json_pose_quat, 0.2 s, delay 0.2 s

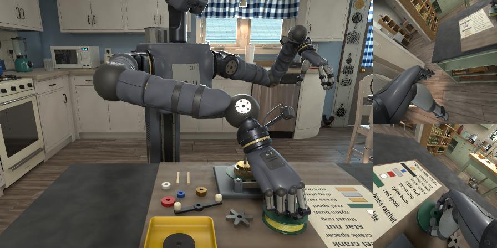R 715 -123 31, 3 17 -98, 98 -19 0, 14, tips 17 25 106, 18 64 107, 6 43 74, -10 41 66, -21 39 59. L 378 425 211, 0 0 -100, -100 0 0, 96, tips 15 12 123, 21 -106 124, 4 -106 125, -13 -107 122, -28 -104 102. Base. Camera 989 -514 344, -83 49 -28, 51 86 0
{"right": {"position": [0.715, -0.123, 0.031], "rotation": [0.057, -0.767, -0.636, -0.067], "gripper": 0.014, "thumb": [0.017, 0.025, 0.106], "index": [0.018, 0.064, 0.107], "middle": [0.006, 0.043, 0.074], "ring": [-0.010, 0.041, 0.066], "little": [-0.021, 0.039, 0.059]}, "left": {"position": [0.378, 0.425, 0.211], "rotation": [0.000, 0.707, -0.707, 0.000], "gripper": 0.096, "thumb": [0.015, 0.012, 0.123], "index": [0.021, -0.106, 0.124], "middle": [0.004, -0.106, 0.125], "ring": [-0.013, -0.107, 0.122], "little": [-0.028, -0.104, 0.102]}, "base": [0.000, 0.000, 0.000]}

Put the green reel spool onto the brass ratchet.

{"right": {"position": [0.714, -0.123, 0.051], "gripper": 0.000, "thumb": [0.018, 0.037, 0.102], "index": [0.020, 0.053, 0.102], "middle": [0.006, 0.043, 0.068], "ring": [-0.010, 0.041, 0.061], "little": [-0.020, 0.040, 0.055]}}
